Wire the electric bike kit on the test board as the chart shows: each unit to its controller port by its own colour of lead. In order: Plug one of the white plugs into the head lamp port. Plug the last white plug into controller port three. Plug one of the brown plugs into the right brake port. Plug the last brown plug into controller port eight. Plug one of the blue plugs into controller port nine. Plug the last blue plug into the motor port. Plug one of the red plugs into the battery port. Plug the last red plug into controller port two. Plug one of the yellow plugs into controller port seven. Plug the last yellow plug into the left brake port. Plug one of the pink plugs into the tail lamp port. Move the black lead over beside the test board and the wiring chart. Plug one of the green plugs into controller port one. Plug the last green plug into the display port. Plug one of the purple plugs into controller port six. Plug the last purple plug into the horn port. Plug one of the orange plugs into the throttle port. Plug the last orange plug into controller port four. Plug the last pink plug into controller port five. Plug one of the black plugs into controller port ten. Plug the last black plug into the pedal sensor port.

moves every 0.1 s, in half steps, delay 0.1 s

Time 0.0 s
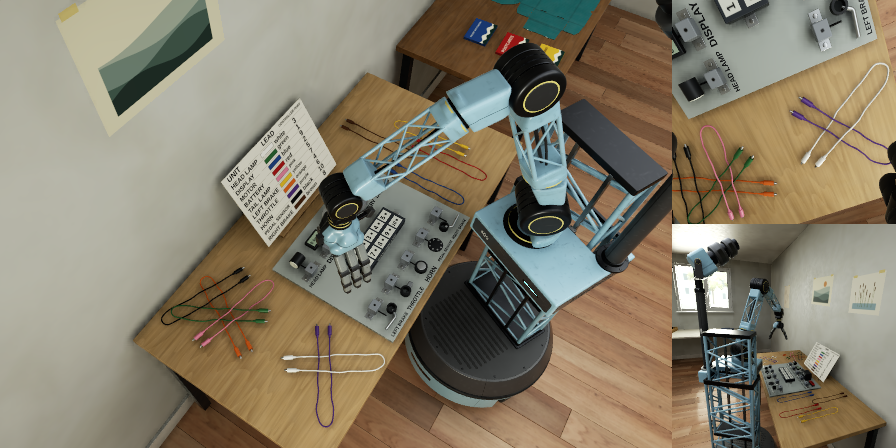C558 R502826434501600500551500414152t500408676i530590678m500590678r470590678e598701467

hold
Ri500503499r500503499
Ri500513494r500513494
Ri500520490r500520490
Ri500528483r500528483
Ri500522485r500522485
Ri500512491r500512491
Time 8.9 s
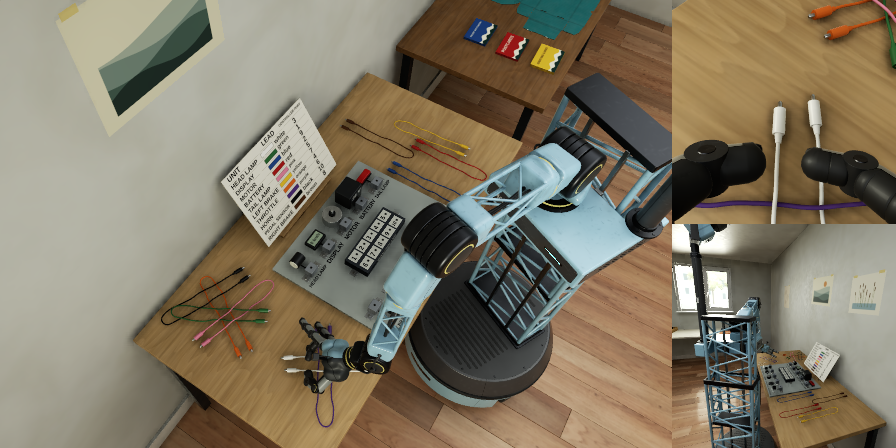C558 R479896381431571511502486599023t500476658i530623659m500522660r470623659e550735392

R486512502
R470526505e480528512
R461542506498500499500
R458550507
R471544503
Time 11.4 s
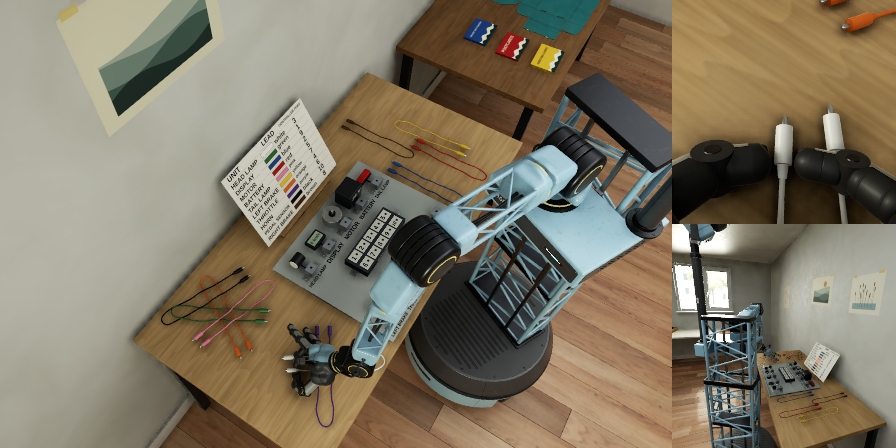C558 R469909382431572511502487599014t500480657i530622660m500517660r470623659e545749393

Rt500503500m500495500
Rt500503501m500495500
Rt500503501m500495500
Rt500501500m500496498r500502498
Rt500507496i500499500m500487492r500499501
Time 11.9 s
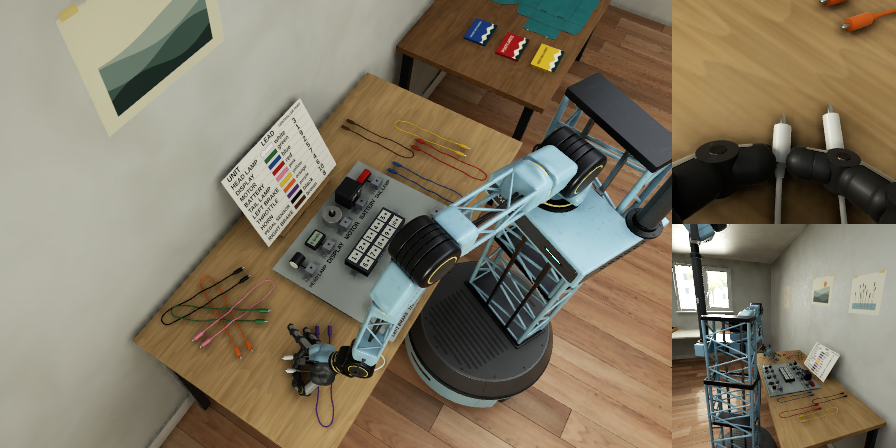C558 R469909382431572511502487599006t500483658i530622660m500511661r470622659e545749393

Rt500512492i500496504m500479485r500495504
R501504503t500514491i500493506m500477483r500491507
R501490503t500516491i500493505m500475483r500489508
R500472500i500493505r500490508e500472509
R499448497i500493505r500493505e502452514
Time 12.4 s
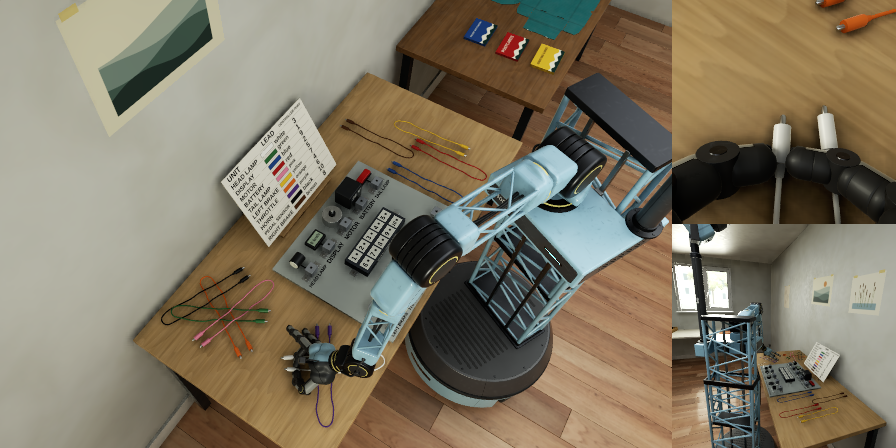C558 R470907382431572511502487599005t500483658i530612667m500511661r470610669e545746393

R500432500t500514492i500493505m500476484e510436512
R500436500t500511493i500494504m500480486r500499501e511442508
R500454500t500508495i500497502m500484490r500496503e508462506
R497478501t500507496i500500499m500487492
Ri500501499r500499500
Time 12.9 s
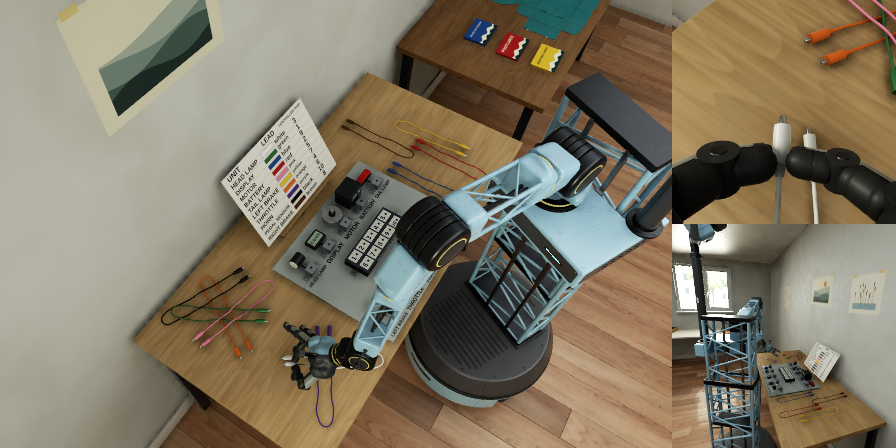C558 R470894382431572510502487599005t500483658i530605672m500511661r470607671e547735396

R500498500i500499500
Ri500495503
hold
hold
R506482501498500499500
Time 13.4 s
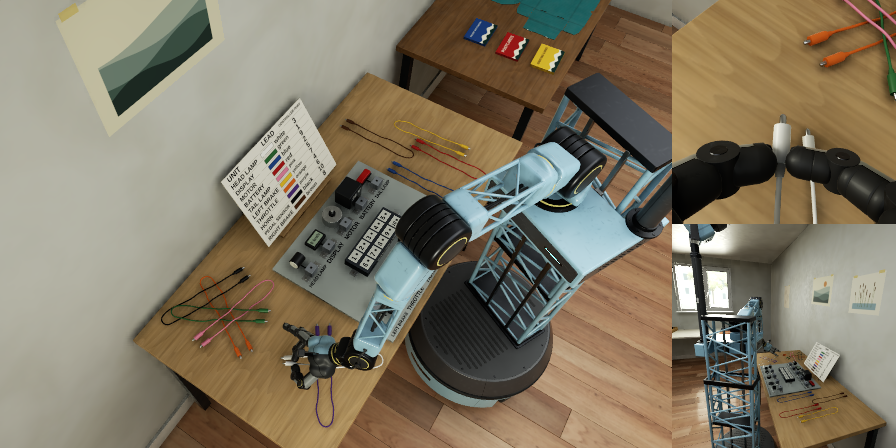C558 R469893382431572511502487599005t500483658i530601674m500511661r470601675e547734396

R515460501497498496500
R527432500497494494500t500508496m500486491r500507496
R534412500497490492500t500507496m500487492
R536398501497488489500t500508495m500486491e532390542
R540392501498486487500t500510494m500482488e538386552
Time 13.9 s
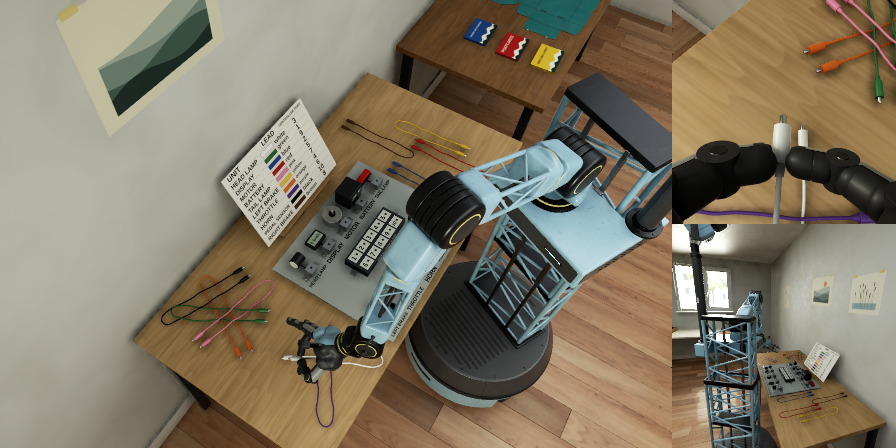C558 R476877382434575505496490599005t500483658i530600674m500511661r470605672e551719400

R540390501496486487500t500512493m500480486e548386550
R541390499497486485500t500514492m500477484e560390545
R541390499497484485500t500515491m500474482e571394542
R540392501497484485500e582402534
R531412501498486486500e574426518
